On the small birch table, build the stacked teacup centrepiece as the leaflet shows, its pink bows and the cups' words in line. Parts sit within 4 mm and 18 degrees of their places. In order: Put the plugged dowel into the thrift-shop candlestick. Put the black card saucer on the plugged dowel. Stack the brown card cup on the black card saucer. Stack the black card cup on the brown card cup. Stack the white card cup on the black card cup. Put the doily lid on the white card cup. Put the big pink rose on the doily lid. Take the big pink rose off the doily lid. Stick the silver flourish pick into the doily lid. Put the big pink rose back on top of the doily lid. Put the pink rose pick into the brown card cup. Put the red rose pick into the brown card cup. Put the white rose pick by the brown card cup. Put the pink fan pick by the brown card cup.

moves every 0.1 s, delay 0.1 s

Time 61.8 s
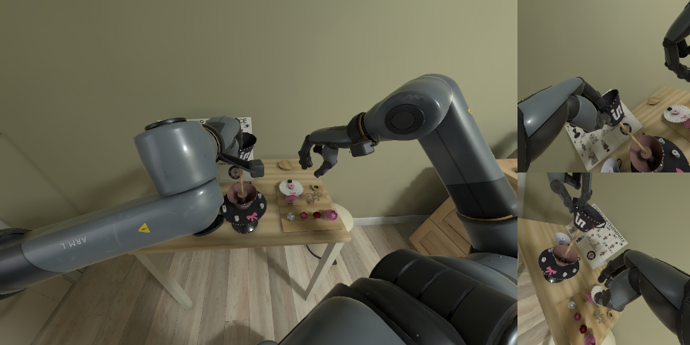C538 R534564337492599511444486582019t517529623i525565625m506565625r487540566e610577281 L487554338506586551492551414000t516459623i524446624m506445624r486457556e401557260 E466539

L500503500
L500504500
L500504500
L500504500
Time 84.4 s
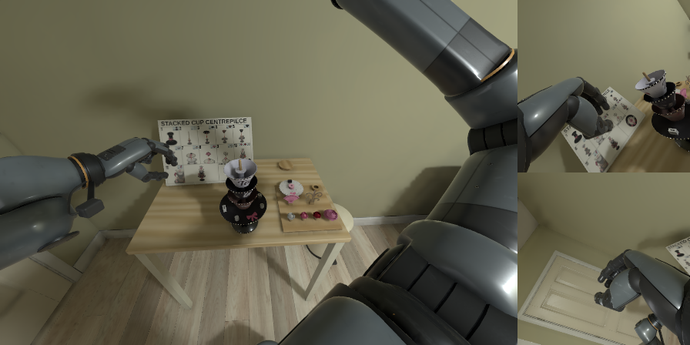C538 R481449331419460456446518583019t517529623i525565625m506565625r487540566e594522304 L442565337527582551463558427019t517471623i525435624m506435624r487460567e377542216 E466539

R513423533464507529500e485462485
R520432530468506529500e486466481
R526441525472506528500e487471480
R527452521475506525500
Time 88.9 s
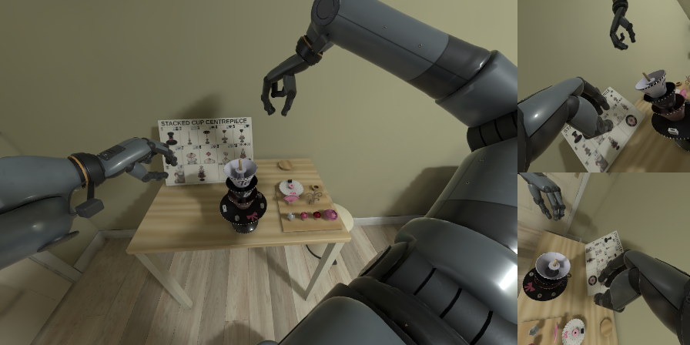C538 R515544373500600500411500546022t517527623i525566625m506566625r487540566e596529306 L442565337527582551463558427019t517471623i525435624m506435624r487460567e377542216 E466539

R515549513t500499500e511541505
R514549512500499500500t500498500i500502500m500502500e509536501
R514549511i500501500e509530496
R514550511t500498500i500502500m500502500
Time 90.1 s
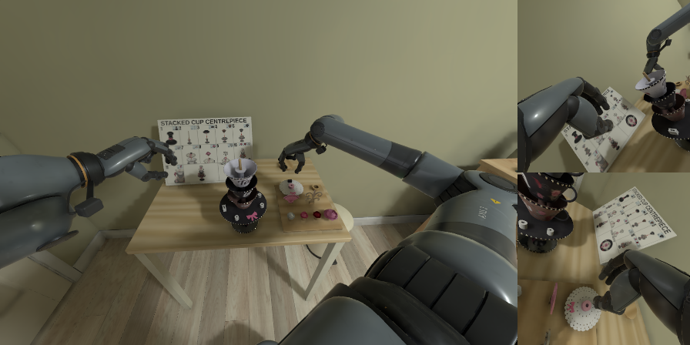C538 R534609389500600500411500545035t516521623i526573625m506573625r487540566e602561305 L442565337527582551463558427019t517471623i525435624m506435624r487460567e377541215 E466539

R506524506
R503512502
hold
hold
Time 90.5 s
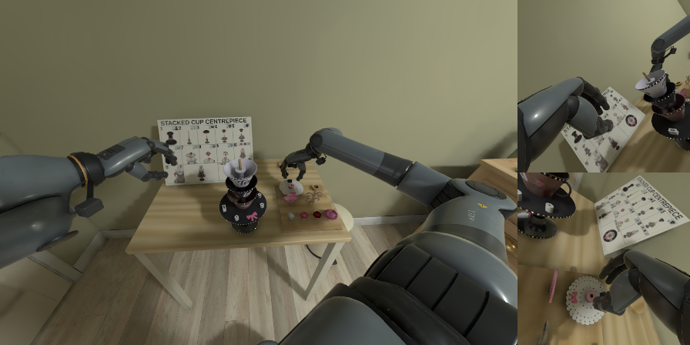C538 R535616391500600500411500545037t516520623i526574625m506574625r487540566e602564305 L442565337527582551463558427019t517471623i525435624m506435624r487460567e377541215 E466539

hold
R501507501
R502514501
R502520501500501501500
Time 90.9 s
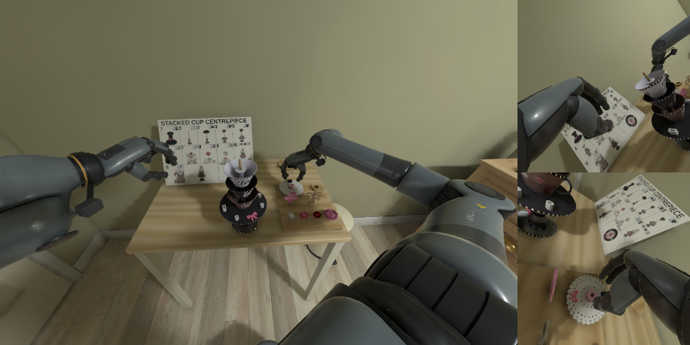C538 R536619391500600500411500545037t516520623i526574625m506574625r487540566e602566305 L442565337527582551463558427019t517471623i525435624m506435624r487460567e377541216 E466539

R502522501
R501518500
R500511500
R500505500
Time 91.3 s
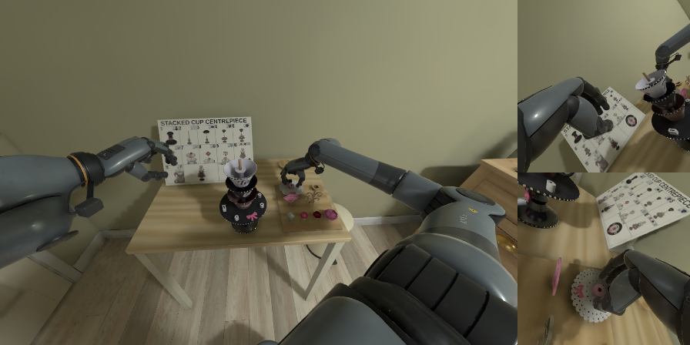C538 R536626391499600500411499546037t516520623i526574625m506574625r487540566e601570304 L442565337527582551463558427019t517471623i525435624m506435624r487460567e377541215 E466539

hold
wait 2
R500500500
R500501500
R500502499
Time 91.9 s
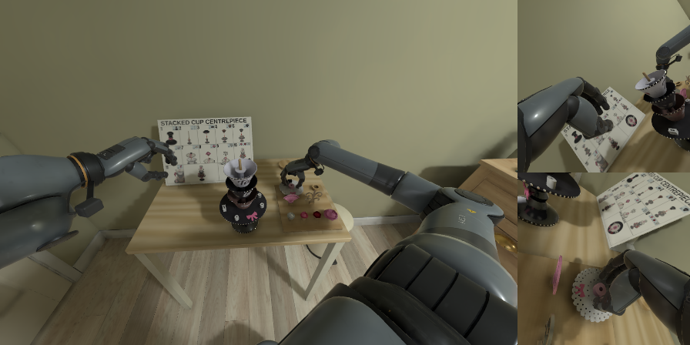C538 R536627392499600500411499546037t516520623i526574625m506574625r487540566e601570304 L442565337527582551463558427019t517471623i525435624m506435624r487460567e377541216 E466539

R501502499
R501503500
R500503500
R499503500
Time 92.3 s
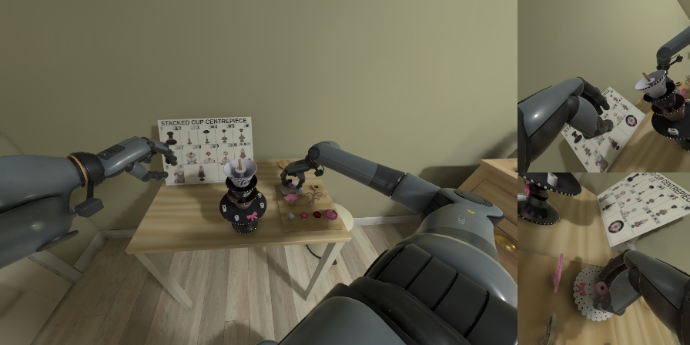C538 R536628391499600500411499546037t516520623i526574625m506574625r487540566e601570304 L442565337527582551463558427019t517471623i525435624m506435624r487460567e377541216 E466539

R500504499
R500500500
hold
R500500500
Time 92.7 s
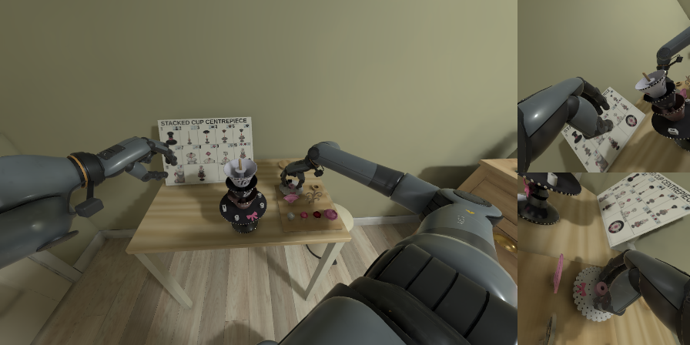C538 R536628392499600500411499546037t516520623i526574625m506574625r487540566e601571304 L442565337527582551463558427019t517471623i525435624m506435624r487460567e377541215 E466539

hold
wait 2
Rt501501500i500499500m500499500
Rt501508499i500496499m500496499r500500499
R500499500t502517497i499492499m500492498r500500497
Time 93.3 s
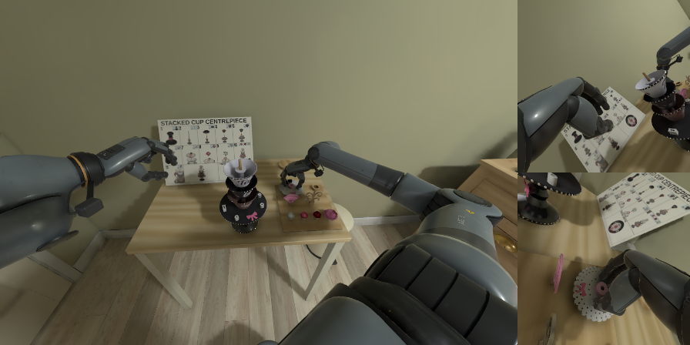C538 R536628391499600500411499546036t517521623i526573625m506573625r487540566e601570304 L442565337527582551463558427019t517471623i525435624m506435624r487460567e377541216 E466539

Rt502522495i499489498m500489497
Rt501514497m500492498r500500497
Rt501512497i499491498m500494499r500500497
Rt501508498i499493498m500497499
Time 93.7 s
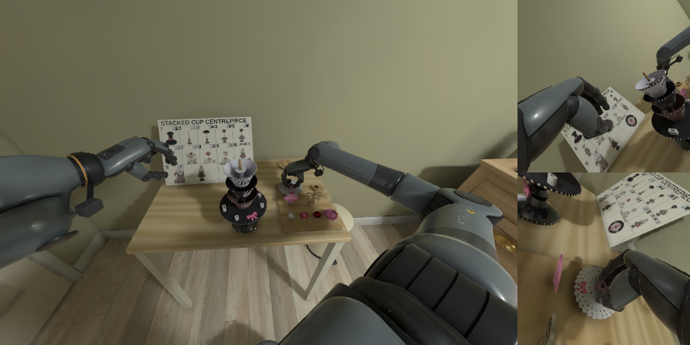C538 R536628391499600500411499546017t518533622i525568624m506565623r487540563e601570304 L442565337527582551463558427019t517471623i525435624m506435624r487460567e377541216 E466539

Rt501507498i499494499m500497499r500500497
Rt500503499i500496499m500499500r500500497
Rt500501500i500497500m500500501
Rt500499501i500498500m500501501r500501498
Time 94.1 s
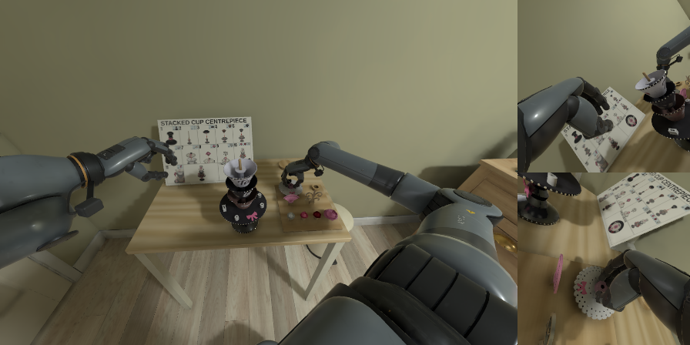C538 R536628391499600500411499546018t517532622i525567624m506565623r487540559e601570304 L442565337527582551463558427019t517471623i525435624m506435624r487460567e377541216 E466539

Rt500498501i500499500r500502500
R500501499t500498500m500501500r500501501
R500502499t501502500i500498500m500499500r500500503
Rt501506498i500496499m500497499r500500502
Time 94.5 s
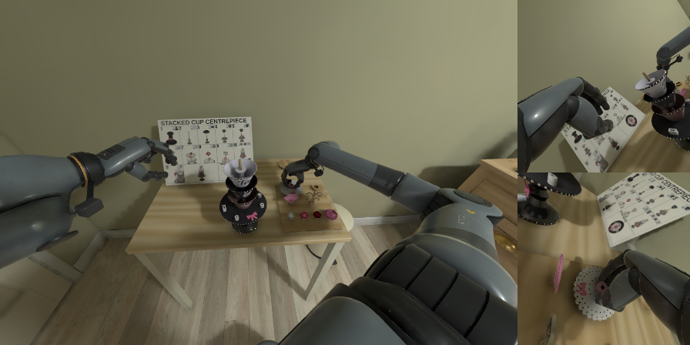C538 R536628391499600500411499546021t517529623i525567624m506566624r487541560e601570304 L442565337527582551463558427019t517471623i525435624m506435624r487460567e377541215 E466539

Rt501508498i500496499r500501499
Rt501509498i500494499m500495499
Rr500501497
hold
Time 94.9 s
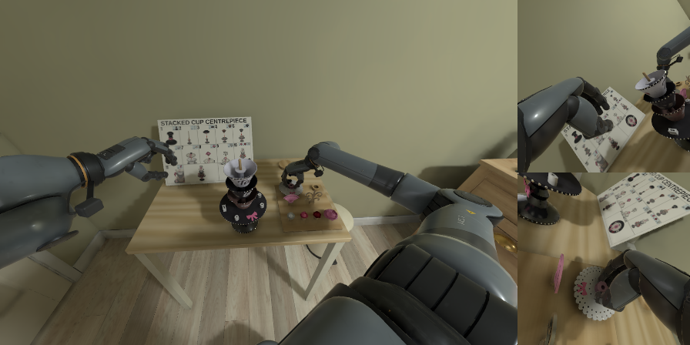C538 R536628391499600500411499546018t517531623i525566624m506564624r487542558e601570304 L442565337527582551463558427019t517471623i525435624m506435624r487460567e377541216 E466539

Rt500510498i499493499r500500498
Rm500495498r500500499
Rt501511497i499493498
R501499500
R501495500
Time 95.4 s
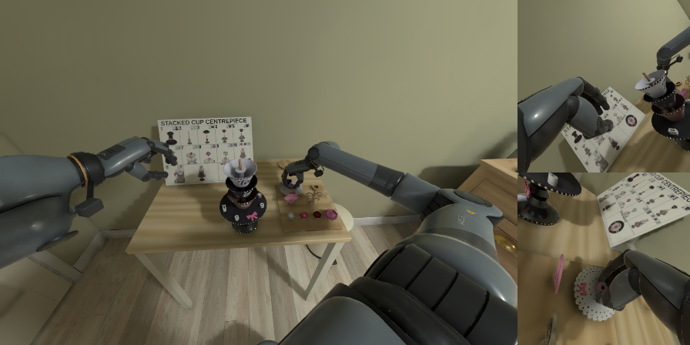C538 R536628391499600500411499546017t517531623i525565625m506564624r486543557e601570304 L442565337527582551463558427019t517471623i525435624m506435624r487460567e377541216 E466539

R499487499
R495476496500499500500
R491468492500497500500
R485462486500494500500
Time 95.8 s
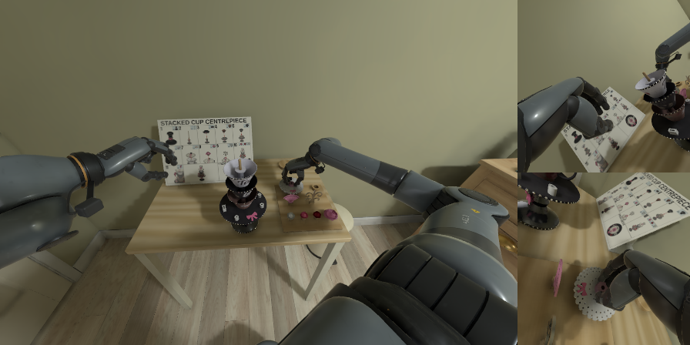C538 R535620390499600500410499545017t517531623i525565625m506564624r486543557e602567304 L442565337527582551463558427019t517471623i525435624m506435624r487460567e377541215 E466539

R480460482500493500500
R478459481500493500500
R478459480499493500500e500483503
R477458480499492500500
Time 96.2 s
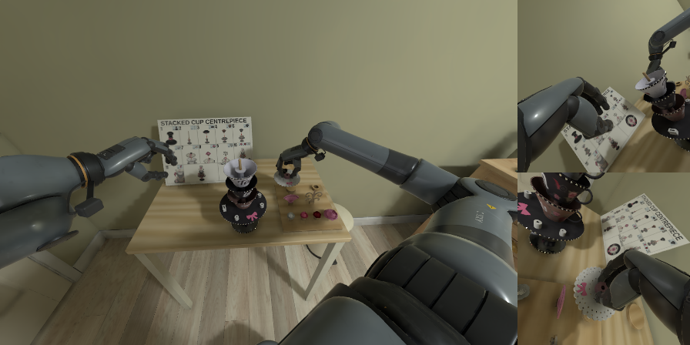C538 R527603382499600501406499535017t517531623i525565625m506564624r486543557e603560304 L442565337527582551463558427019t517471623i525435624m506435624r487460567e377541216 E466539

R477457480499492500500
R478458480499493500500
R478459481500493500500
R478458480500492500500
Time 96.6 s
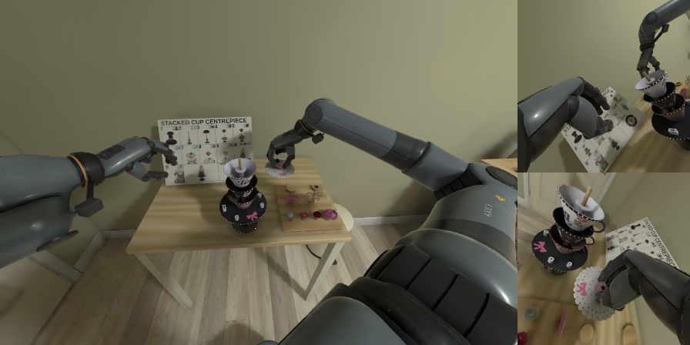C538 R517584373500600500403500524017t517531623i525565625m506564624r486543557e601554307 L442565337527582551463558427019t517471623i525435624m506435624r487460567e377541215 E466539

R478458480499492500500e492475508
R478458480499493500500
R477460480500493500500
R476464479500492501500
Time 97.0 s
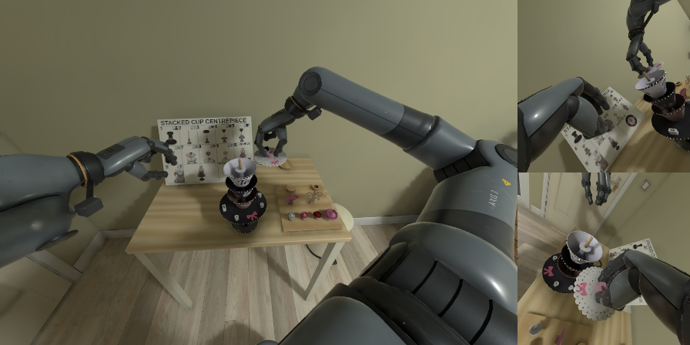C538 R507565364500600500401500513017t517531623i525565625m506564624r486543557e597541311 L442564337527582551463558427019t517471623i525435624m506435624r487460567e377541215 E466539

R474472476499493501500e487495514
R468484472499493501500e484512521
R465495471500493500500
R470500475500494500500
